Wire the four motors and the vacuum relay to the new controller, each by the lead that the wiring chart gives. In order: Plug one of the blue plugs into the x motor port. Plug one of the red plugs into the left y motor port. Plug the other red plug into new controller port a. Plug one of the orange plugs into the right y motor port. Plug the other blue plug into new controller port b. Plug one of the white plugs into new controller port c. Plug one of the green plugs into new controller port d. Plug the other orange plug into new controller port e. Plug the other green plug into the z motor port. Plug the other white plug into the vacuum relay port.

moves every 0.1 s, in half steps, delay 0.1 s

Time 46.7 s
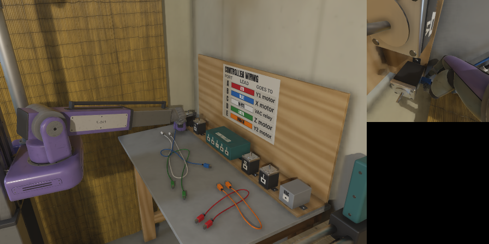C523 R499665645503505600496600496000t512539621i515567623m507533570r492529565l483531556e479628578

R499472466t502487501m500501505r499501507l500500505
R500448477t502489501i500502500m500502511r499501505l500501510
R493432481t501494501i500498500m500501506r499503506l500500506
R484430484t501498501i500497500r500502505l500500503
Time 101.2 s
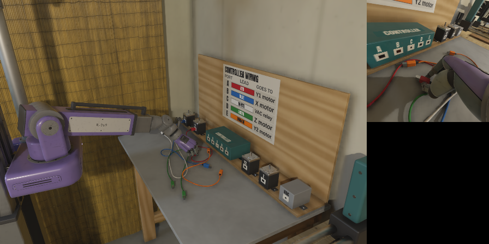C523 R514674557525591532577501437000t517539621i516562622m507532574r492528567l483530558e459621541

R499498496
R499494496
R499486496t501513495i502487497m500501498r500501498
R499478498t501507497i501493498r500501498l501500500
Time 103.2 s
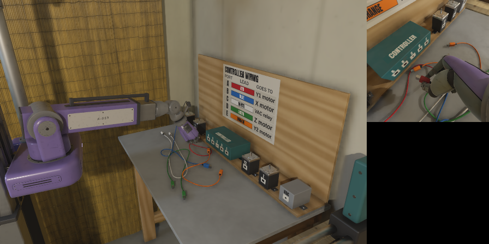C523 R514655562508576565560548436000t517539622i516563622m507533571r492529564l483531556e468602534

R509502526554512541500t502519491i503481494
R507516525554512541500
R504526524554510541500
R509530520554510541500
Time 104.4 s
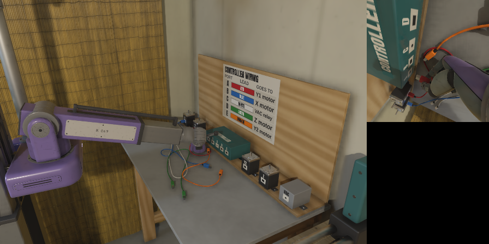C523 R522665575498504600503600496000t517539621i516563622m507533570r492529564l483531556e496626518

Ri501491498
hold
hold
hold
R510504505501500497500
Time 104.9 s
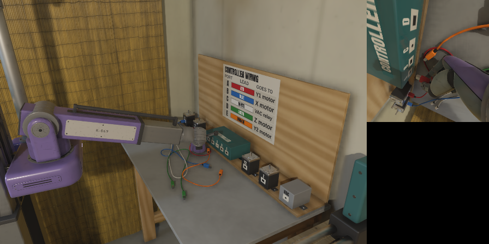C523 R522665575498504600503600496000t517539622i516563622m507533570r492529564l483531556e496626518

R520508510502500495500
R522506507
R516500505
R515498506
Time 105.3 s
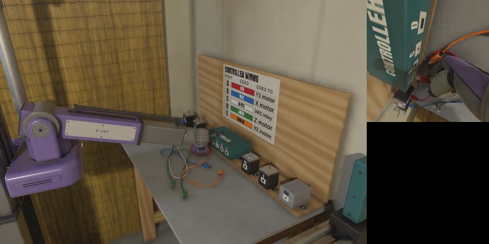C523 R526666577498503600506600497000t517539622i516563622m507533570r492529564l483531556e499628519

R513498506
R510498503
Rt501509497i501490498
Rt502511495i502488497
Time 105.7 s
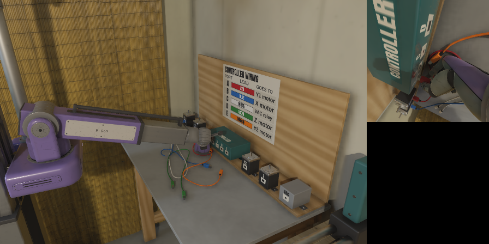C523 R528666578498503600506600497000t516539621i516564622m507533570r492529564l483531556e501628521

Rt502513495i502485497
Rt503515494i503483496
Rt503516493i503481495
Rt503519491i503481494
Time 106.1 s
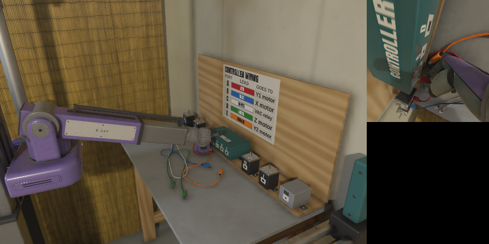C523 R528666578498503600506600497000t516539622i516562622m507533570r492529564l483531556e502628521

Rt504525487i504475491m500500501r499501499l500500502
R502494499t506535479i507464484
R504492499t506534479i507463483l500500501
R507492502i506462482
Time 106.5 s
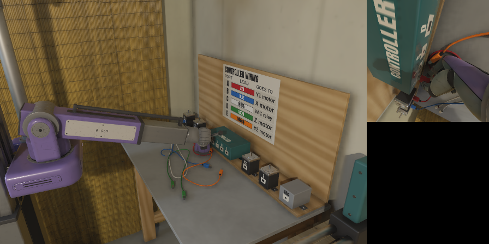C523 R528666578498503600505600497000t517541621i516563622m507533570r492529564l483531557e502628521

R508492504m500500499r500500498
R510490505
R515488506i507463483
R518490509
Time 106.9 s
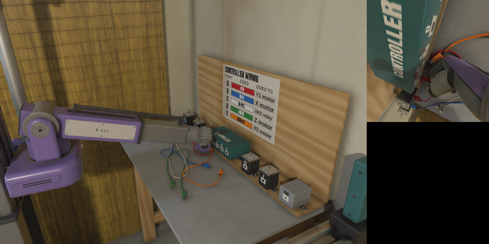C523 R529665579497504600505600496000t516543620i515565623m507533570r492529564l483531557e503627521

R520492508t505531480i508460482
R520494508
R516494509
hold
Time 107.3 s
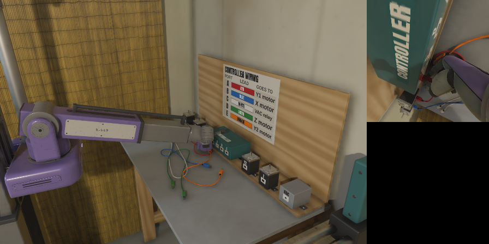C523 R531665580497504600505600496000t514544619i515566623m507533570r492529564l483531557e505627522

R508494504t507529482
R503496501
R497498499
R497498497
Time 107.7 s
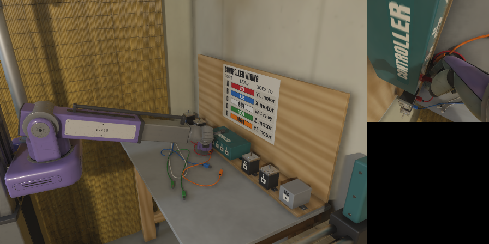C523 R531665580498504600505600496000t514544620i515566623m507533570r492529564l483531557e504627522

R497498497
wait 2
R499498498t503521489i505472491r500500499
R499500498t501505498i501493499r500500499
R499502498t500499500i500501500r499500500
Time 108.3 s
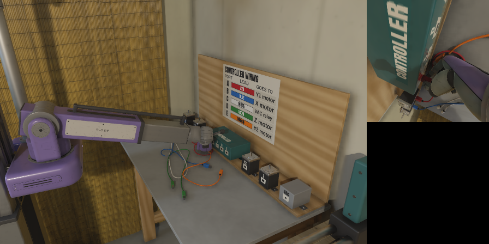C523 R530665580498503600506600497000t515543620i515566623m507533570r492529564l483531557e504627522

R501504497r499500500
R501504489t500500499i500501500r500500499
R501502478t500500499i500501500r500500499
R500496464t500498499i500504500
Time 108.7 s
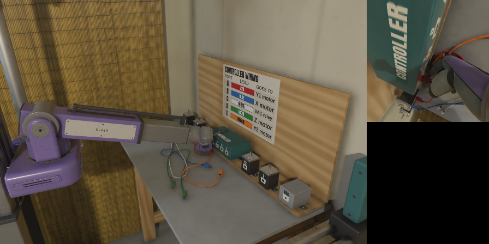C523 R530665579498504600506600496000t514540621i515567623m507533570r492529564l483531557e504627522

R500486458501500497500t501491500i500507500m500501507r500500503l500500505
R501460466492496488500t501488502m500501506r500501506
R500438477479490476500t500490502i500501500m499502511l500501509
R499442473466486463500i500498500m499502506l500501505
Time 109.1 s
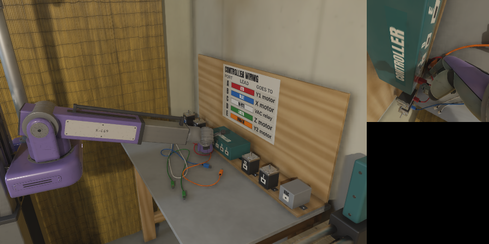C523 R531662572497507600509599494006t515533621i515573623m507533575r492529568l482531560e503624516

R500460462457484456500i500497500m499503505r499501503
R503476453450482454500i500497500m500501503r499501503l500501502
R504484450448482454500i500497500m500501503r499501503l500501502
R503488453448480454500r500501503l500501502
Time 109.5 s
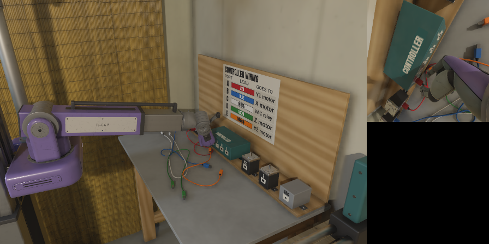C523 R532654563492541591544583466011t515527622i515570623m506536583r491531573l482532565e495606518

R502490457446478455500m500501504r500501503l500501502
R500496458445478458500m500500503l500501502
R496504459444476460500r500500502l501500504
R496518463443474465500
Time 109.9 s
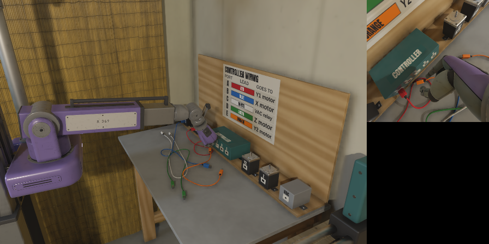C523 R533654553497571571569553451010t515527622i515568623m506536586r491532576l481533568e489602521

R496530470445472468500l500500501
R497538480448472473500l500500501
R498540488454474478500
R499534496468482486500
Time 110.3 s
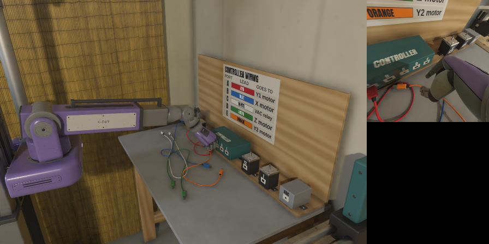C523 R533660546505592538588515454010t515527622i515568623m506536587r491532578l482532570e481606526

R498522501481488494500
R498510501490494497500
hold
hold
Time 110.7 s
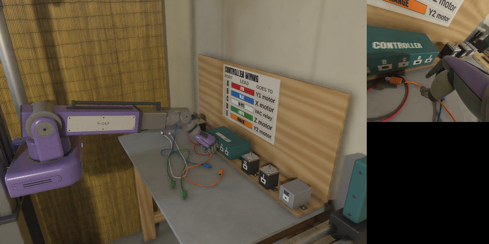C523 R533665545508597523592501462010t515527622i515568623m506536587r491532578l482532570e479612530

hold
hold
R501512497t500503500i500495499
R501524497t500505500i500494499
R501530497i500496499
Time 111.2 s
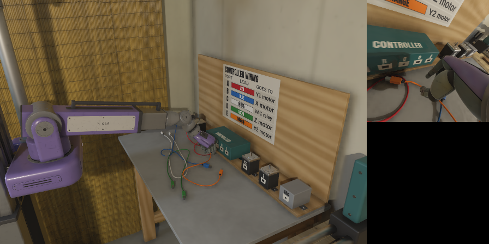C523 R533666545508597523592501462009t515528622i515567623m506536587r491532578l482532570e479613530

R499528498t500503500i500501500
R499522498
R501516496i500502501
Rt500504498
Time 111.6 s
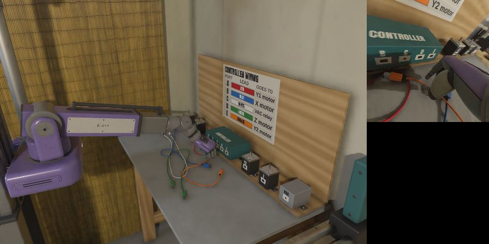C523 R533673545508597523592501462003t515532622i516564622m506536587r491532578l482532570e480618530

R499502498t502517494i502487497m500499497r500499496l501500498
Rt503529487i504473491m500498496l501499496
Rt504529484i506469486m500498496r500499496l502499496
Rt503523487i504476489m500498496r500499496l502499496
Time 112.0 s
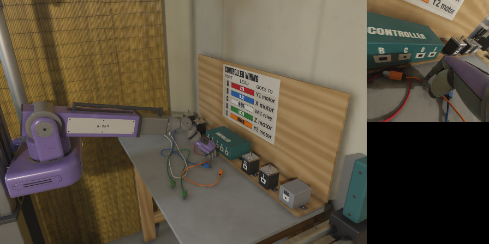C523 R533674545508597523592501462000t517545618i518555620m506536585r491531576l482532568e480619530

Rt498491504i497511502m500501503r500501503l500501504
Rt499494505i499509502
Rt498497504i499505501
Rt499500502i499504501m500500501
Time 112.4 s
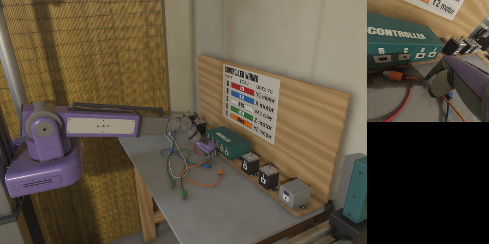C523 R533674545509597523592501462000t516542620i516560622m506537586r492531577l482532569e480619530

Rt499501501
Rt499502501i500501500
Ri501497500
R500502500t499502501i500498500
Rt499503500i500501500
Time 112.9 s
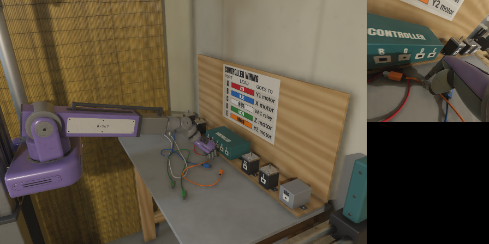C523 R533673545509597523592501462000t516544622i516562622m506538587r492532578l482532570e480619530

Rt499504500i500498500
R500500500i500497500
R500496500i500501500
R501486497i500499500
R499472492i501496499
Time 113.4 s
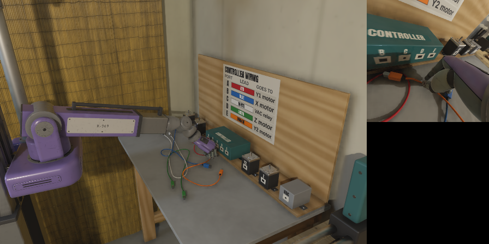C523 R533672545508597523592501462000t516543623i516561622m506538588r492532578l482532570e480617530

R496460489
R494454487
R492460488
R492470490t499501498i499506501
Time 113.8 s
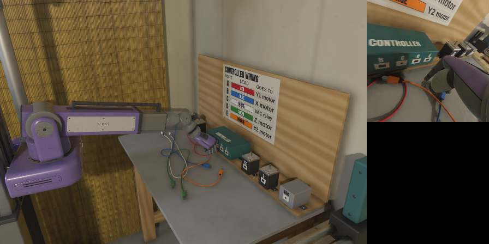C523 R533665543508597523592501462000t517543624i517557621m506538588r492532578l482532570e479612528

R495482493
R499494496i499505501
Ri499503500
Rt499505498i500502500m500499499r500499499
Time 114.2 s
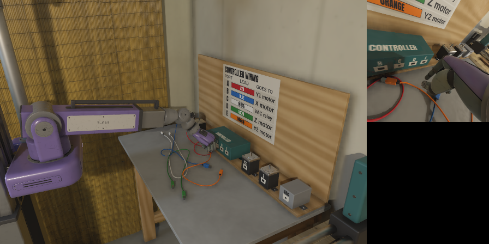C523 R532661542509597523592501462000t517542622i516563622m506537587r491532578l482532570e478609527

Rt498500500i499506501m500499500
Rt498501500i499502501
hold
Ri501495499
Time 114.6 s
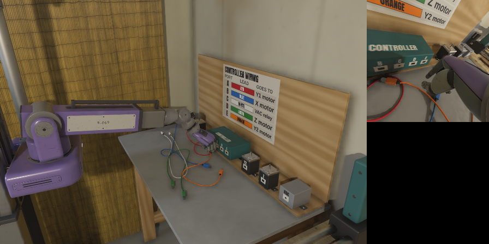C523 R532661542508597523592501462000t516542623i515567623m506537587r492531578l482532570e478609527

Ri501495499
Ri501498500
R498500501i500502500
hold
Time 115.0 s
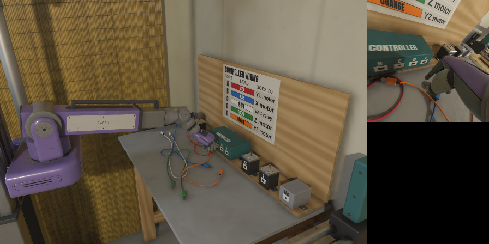C523 R532661542508597523592501462000t516542623i516563622m506537587r492531578l482532570e478609527

R499498498i500498500
Ri500496499
Ri500495499
R496498495500504500500t499494499i500498500
